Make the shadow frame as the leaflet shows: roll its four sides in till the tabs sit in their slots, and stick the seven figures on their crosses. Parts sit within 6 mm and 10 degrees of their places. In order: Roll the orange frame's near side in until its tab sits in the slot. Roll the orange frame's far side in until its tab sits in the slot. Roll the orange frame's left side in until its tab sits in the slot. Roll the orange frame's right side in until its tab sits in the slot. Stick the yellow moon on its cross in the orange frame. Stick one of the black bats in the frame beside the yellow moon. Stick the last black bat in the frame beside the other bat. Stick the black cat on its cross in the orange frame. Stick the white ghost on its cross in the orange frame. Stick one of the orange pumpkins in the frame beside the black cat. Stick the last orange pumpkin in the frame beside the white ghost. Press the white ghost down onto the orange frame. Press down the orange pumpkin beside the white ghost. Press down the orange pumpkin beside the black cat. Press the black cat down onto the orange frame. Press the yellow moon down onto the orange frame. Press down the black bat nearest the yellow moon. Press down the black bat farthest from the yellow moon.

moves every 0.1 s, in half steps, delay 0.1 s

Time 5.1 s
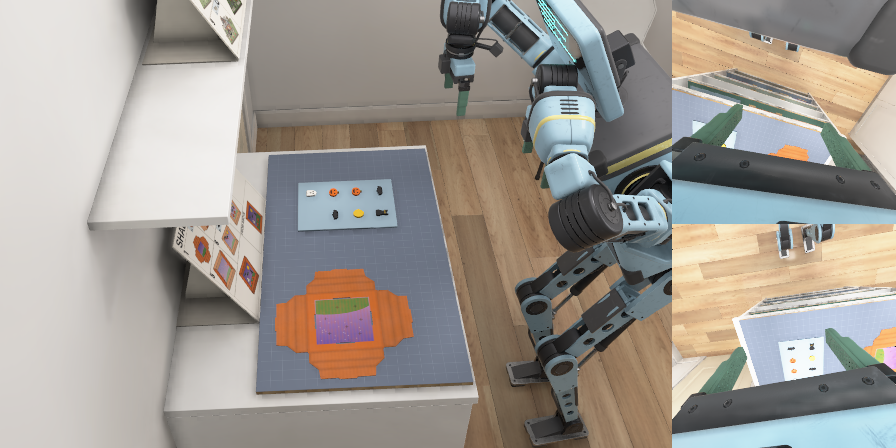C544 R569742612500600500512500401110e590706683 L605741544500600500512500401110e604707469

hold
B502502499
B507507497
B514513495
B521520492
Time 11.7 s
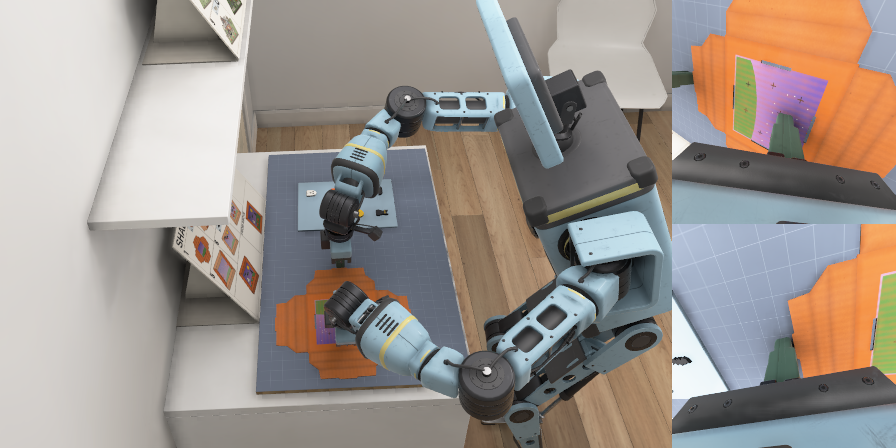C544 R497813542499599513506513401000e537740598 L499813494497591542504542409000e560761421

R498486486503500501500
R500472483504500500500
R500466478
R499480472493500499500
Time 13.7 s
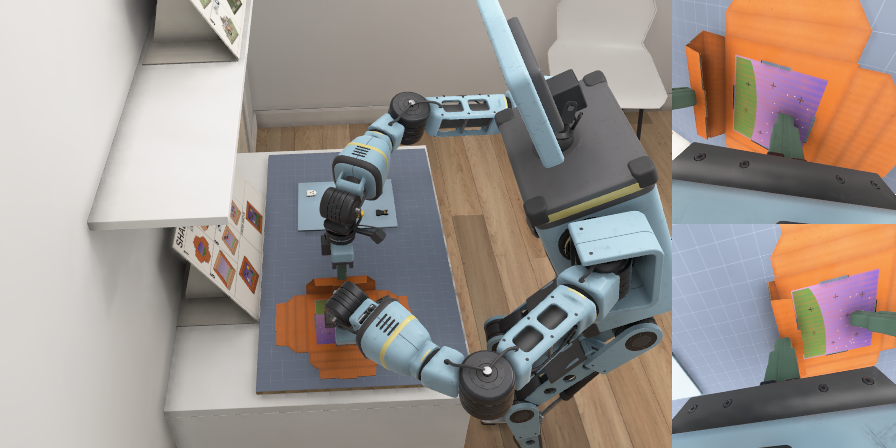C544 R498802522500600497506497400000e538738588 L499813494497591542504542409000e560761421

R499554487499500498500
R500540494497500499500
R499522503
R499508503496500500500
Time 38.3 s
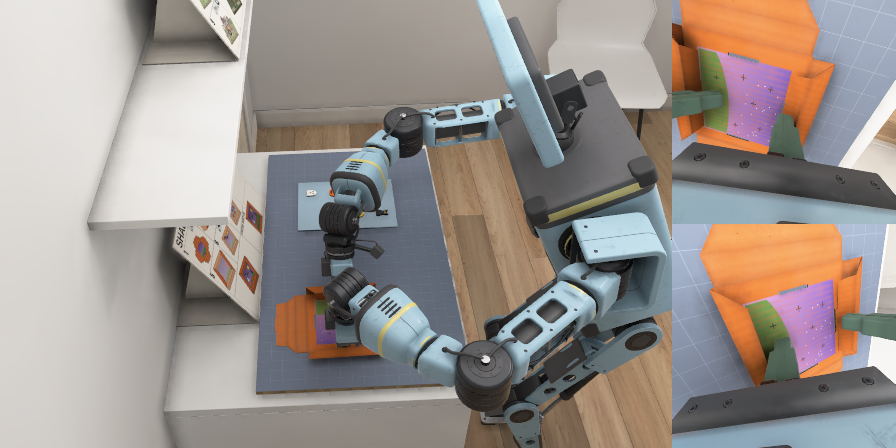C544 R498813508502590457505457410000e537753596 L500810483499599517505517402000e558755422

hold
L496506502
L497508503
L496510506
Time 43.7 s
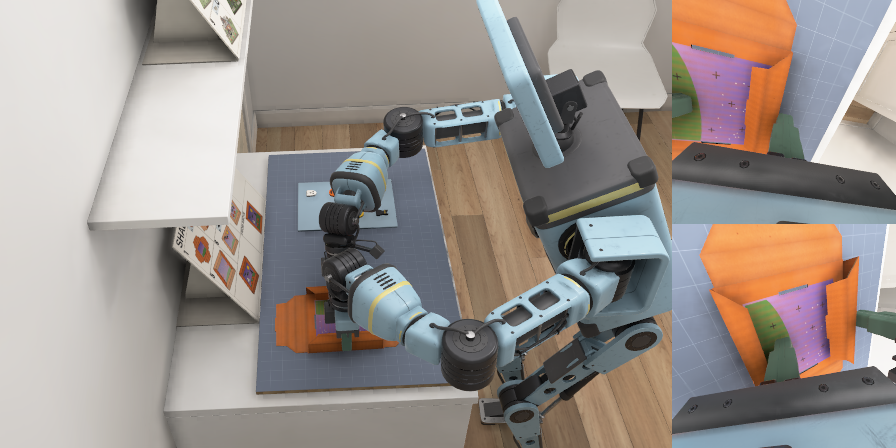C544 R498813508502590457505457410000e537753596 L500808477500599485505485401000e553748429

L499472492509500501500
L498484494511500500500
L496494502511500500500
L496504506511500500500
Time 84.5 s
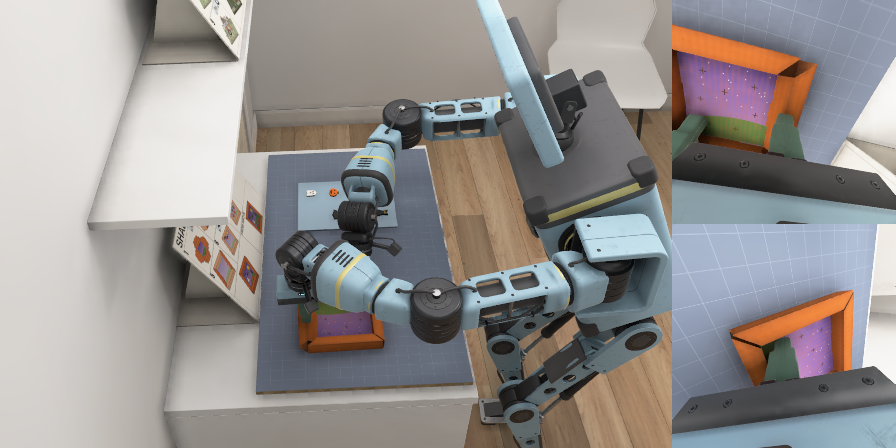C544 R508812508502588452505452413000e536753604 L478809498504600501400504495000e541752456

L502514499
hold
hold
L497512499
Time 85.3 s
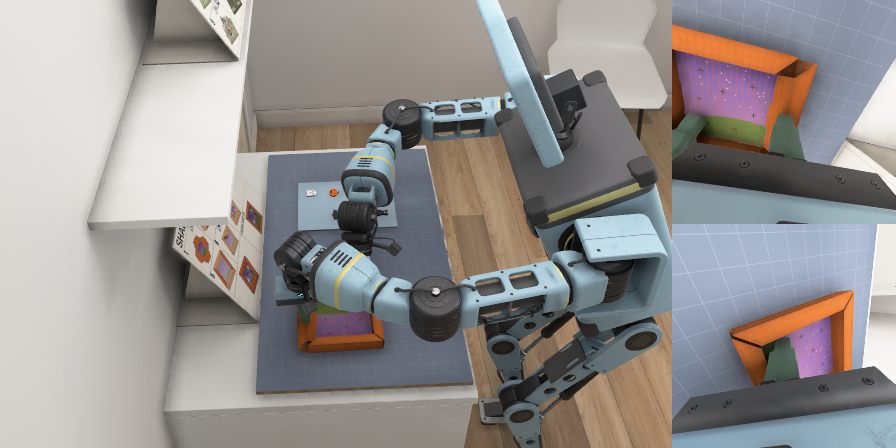C544 R508812508502588452505452413000e536753604 L478810498504600501400504495000e541753457

hold
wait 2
L502508499
L500506500
hold
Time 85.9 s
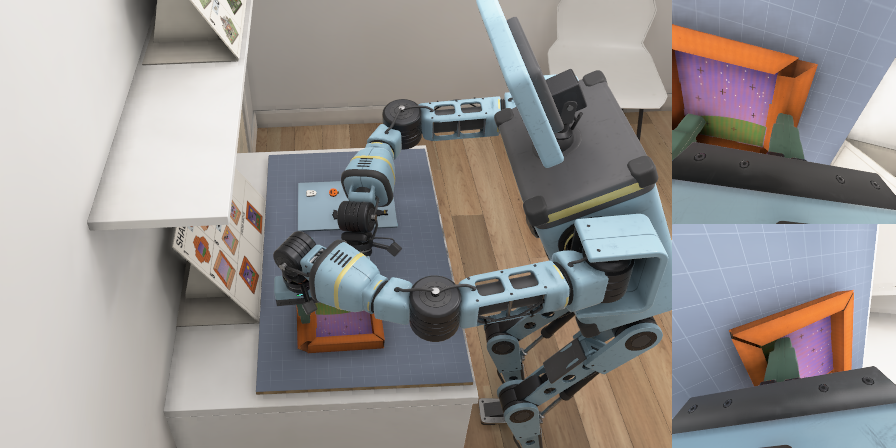C544 R508812508502588452505452412000e536753604 L478810498504600500400504495000e541753458

hold
hold
L500506500
L500504500
hold
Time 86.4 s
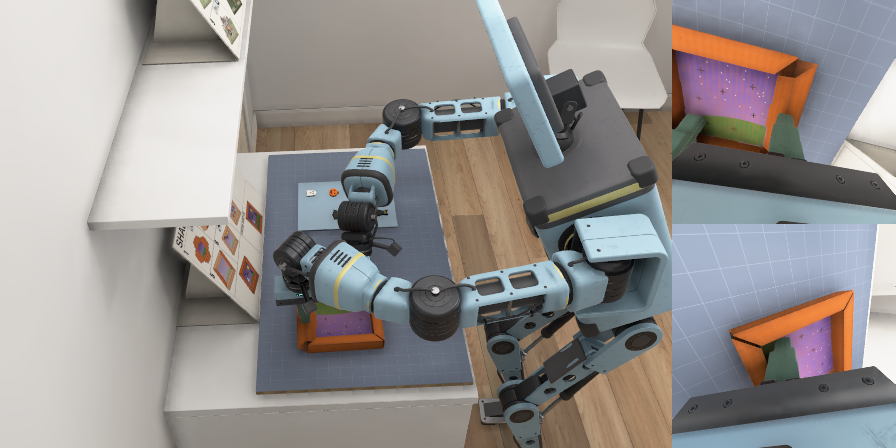C544 R508812508502588452505452412000e536753604 L478810498505600500400505495000e541753458

hold
hold
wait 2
L500502500
L500500500
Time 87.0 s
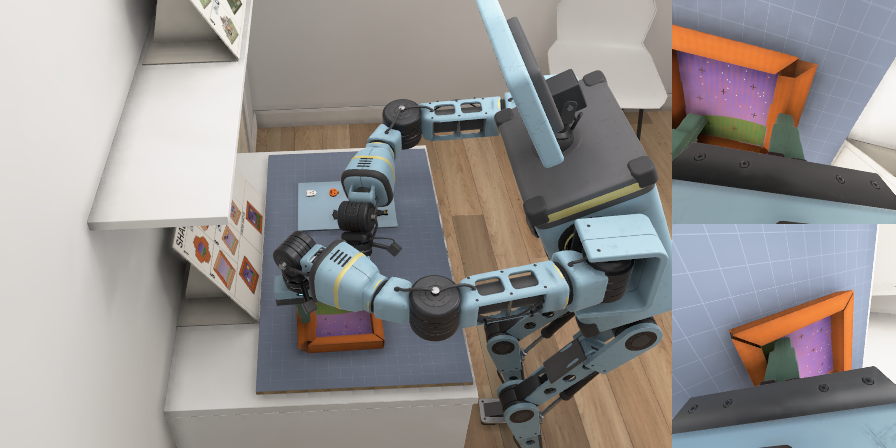C544 R508812508502588452505452412000e536753604 L478810498505600500400505495000e541752458

hold
L497502499
hold
hold
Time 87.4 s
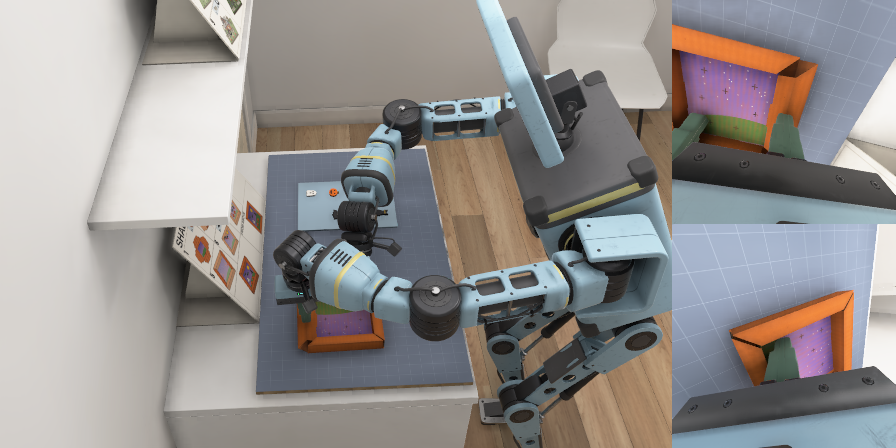C544 R508812508502588452505452412000e536753604 L478809498505600500400505495000e541752458

hold
L499510498
L499514498
L499512498
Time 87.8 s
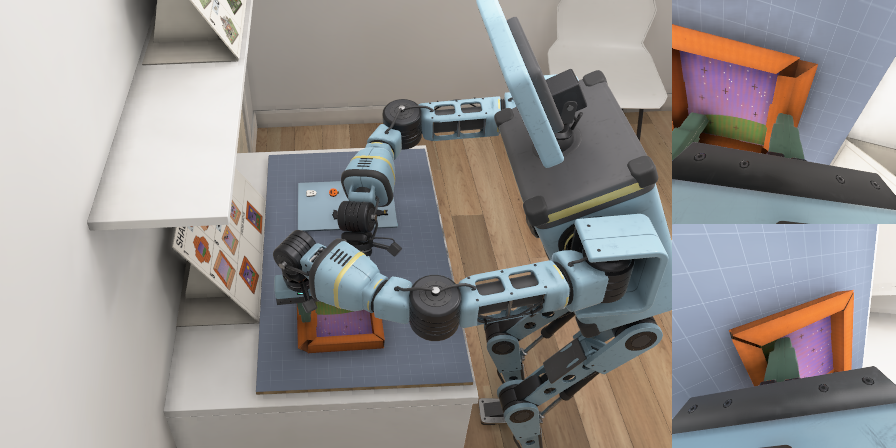C544 R508812508502588452505452413000e536753604 L478810498505600501400505495000e541753457

hold
L502510499
hold
hold
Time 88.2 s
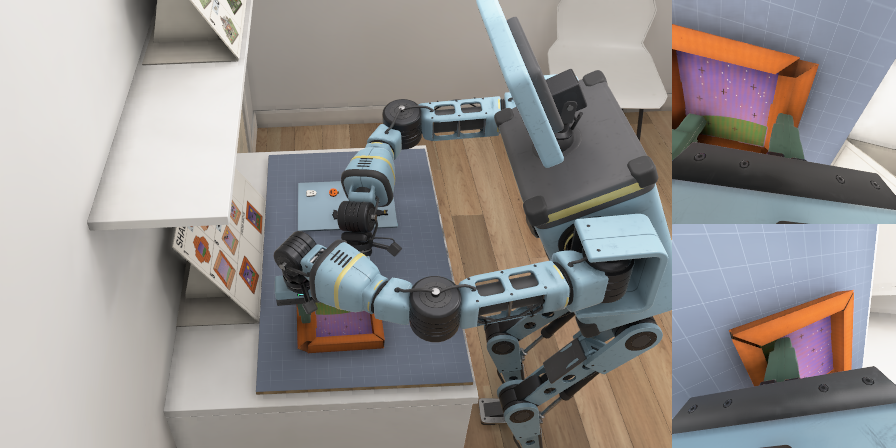C544 R508812508502588452505452413000e536753604 L478810498504600501400504495000e541753457

hold
L497508499
hold
L497508499
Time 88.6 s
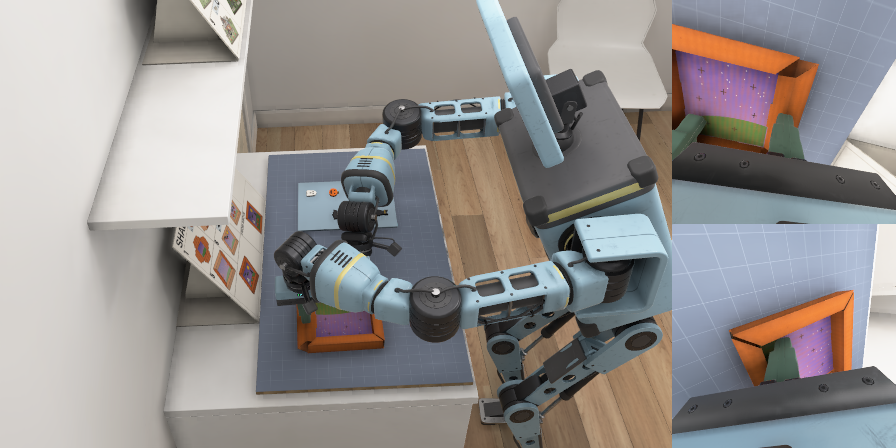C544 R508812508502588452505452413000e536753604 L478810498504600500400504495000e541753458

hold
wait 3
L502508499499500498500
L504506498
L506506500500500496500
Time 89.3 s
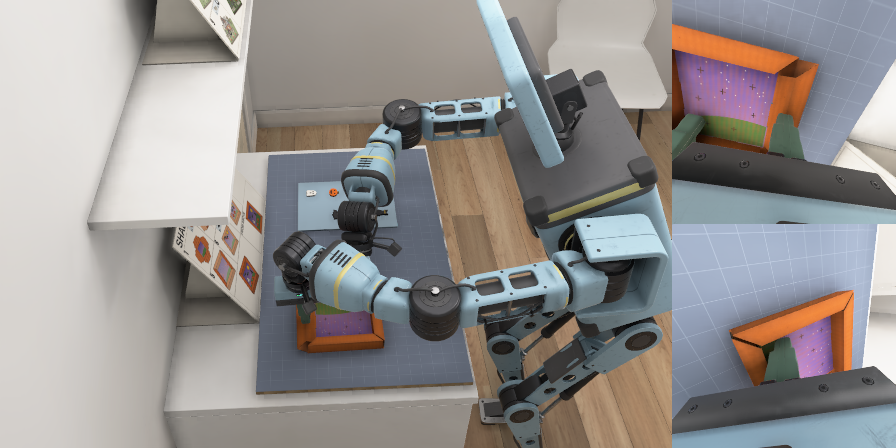C544 R508812508502588452505452413000e536753604 L478810498505600500400505495000e541753458

L506508500
hold
hold
hold
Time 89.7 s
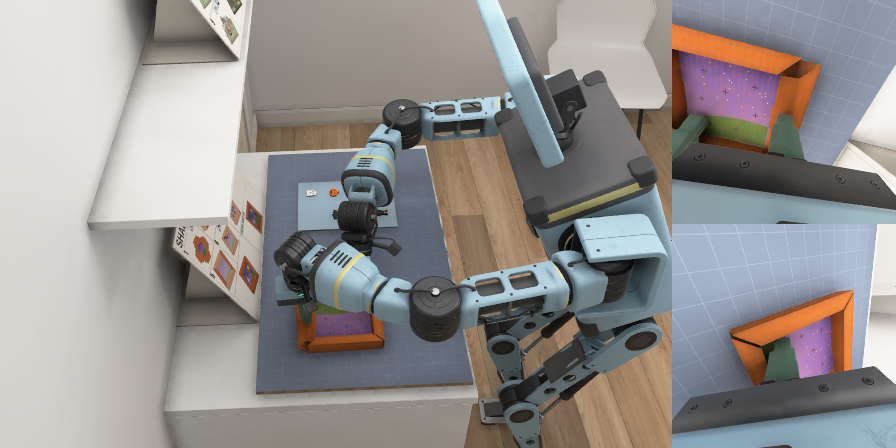C544 R508812508502588452505452413000e536753604 L478810498506600500400506495000e541753457

L504506498
L506504500
L506504500
L504504500
L502504499
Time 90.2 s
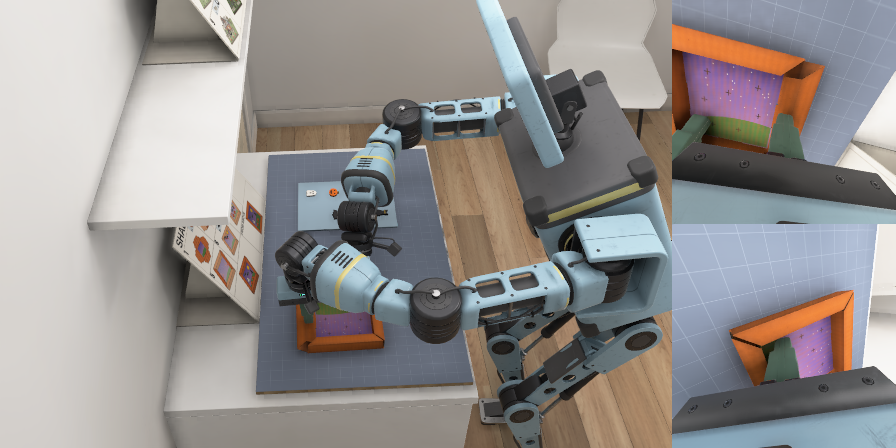C544 R508812508502588452505452412000e536753604 L480810498506600500400506495000e542753456

hold
hold
L499500498
L499496498
L497496499501500502500e501488493
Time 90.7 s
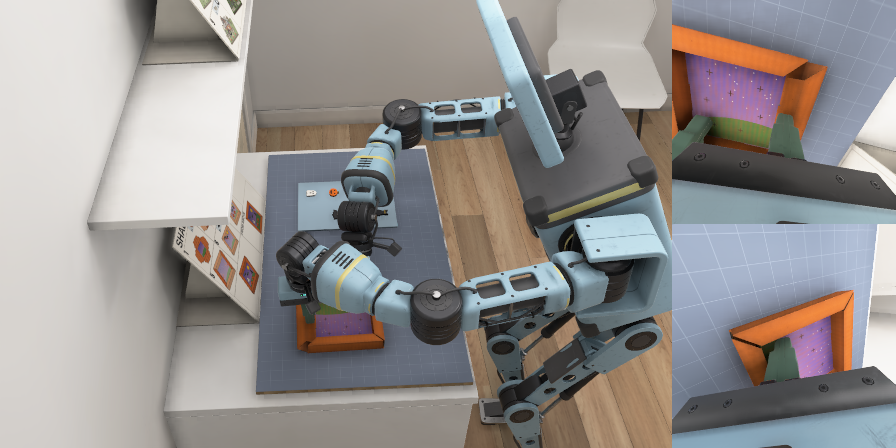C544 R508812508502588452505452412000e536753604 L480810498506600500400506495000e542753456

L496498500e500490496
L497500499
L497500499500500500500
hold
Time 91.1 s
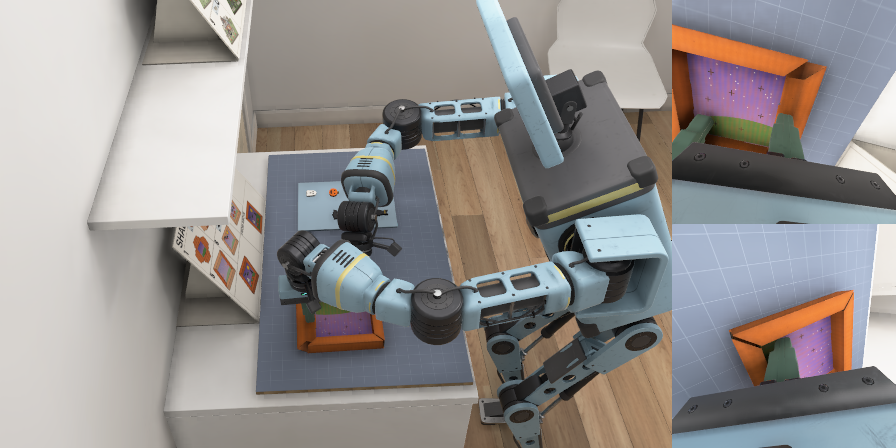C544 R508812508502588452505452412000e536753604 L480809498505600501400506495000e542752455

hold
hold
L487494499
L473486498
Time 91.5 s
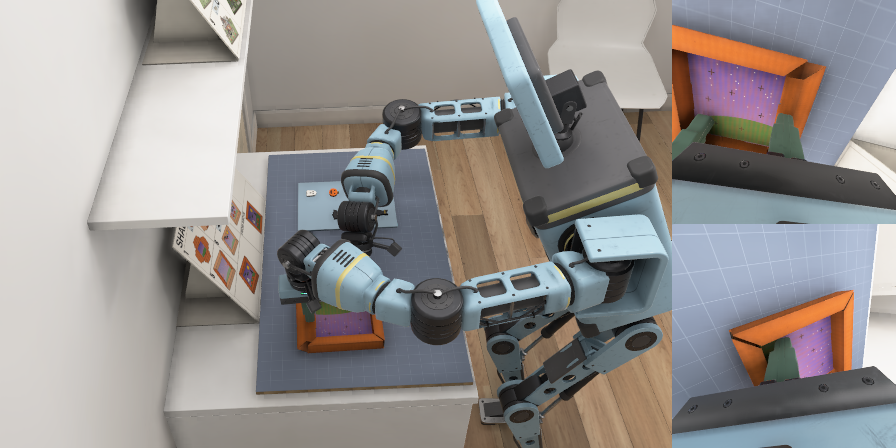C544 R508812508502588452505452412000e536753604 L479808498505600500400505495000e541751456

L462488498500500504500
L454496497499500507500
L451506496499500507500
L455516497500500506500
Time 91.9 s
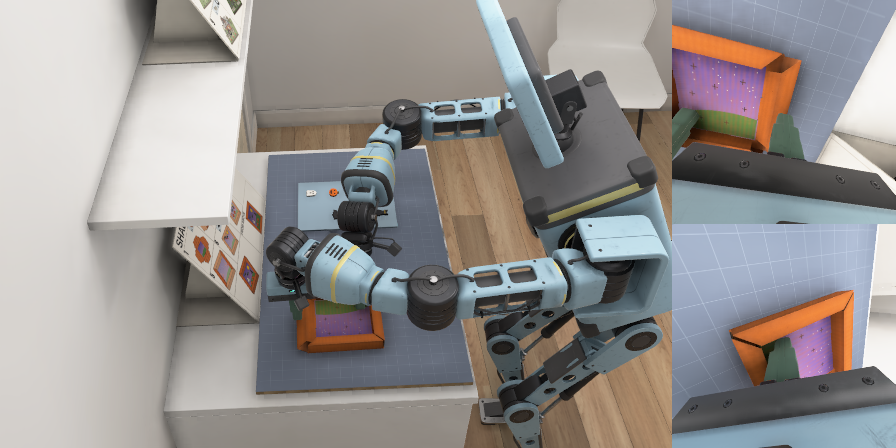C544 R508812508502588452505452412000e536753604 L471807498502600500400502495000e540750465

L471532497
L488538498
L506528500497500503500
L521512498499500507500
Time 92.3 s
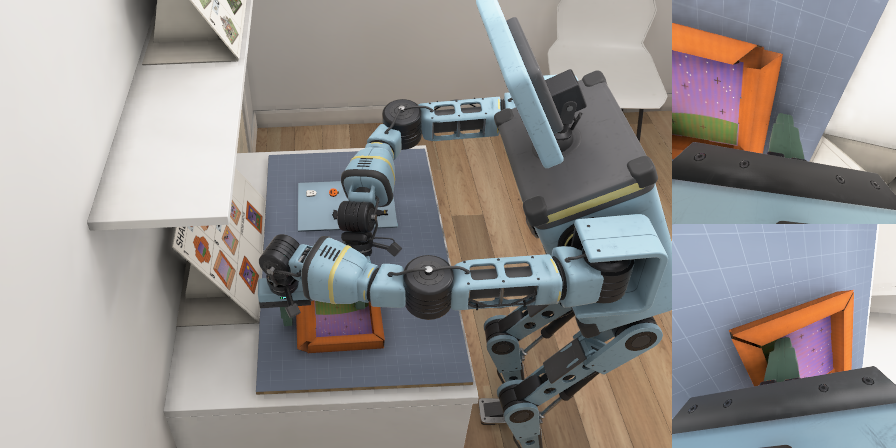C544 R508812508503588452505452413000e536753604 L468813498499600500400499495000e540753468

L528500499498500512500
L526494500500500515500
L529494501499500513500e514490438
L531496502499502509500
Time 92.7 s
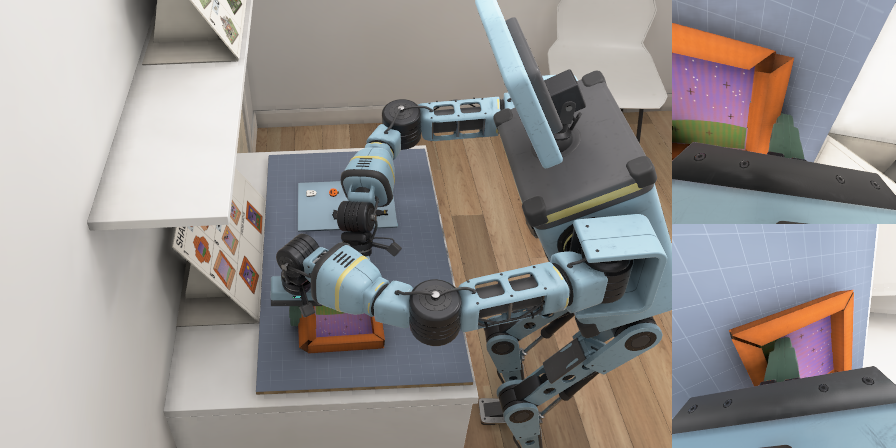C544 R508812508503588452505452413000e536753604 L472811498487599499401487495000e542752453

L527502502
L520508502
L513510501500500496500
hold
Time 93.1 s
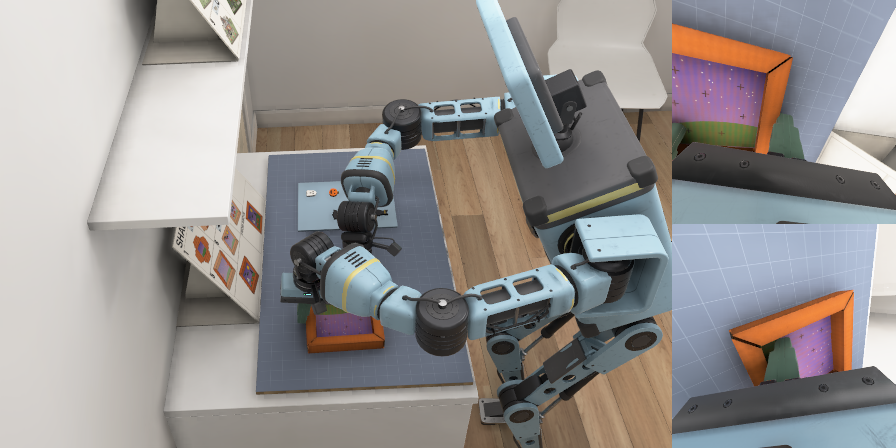C544 R508812508503588452505452413000e536753604 L476810498484599499401484495000e544751448

hold
R500514500 L491502499
R501500502 L480488499
R500474500 L490462496501494497500
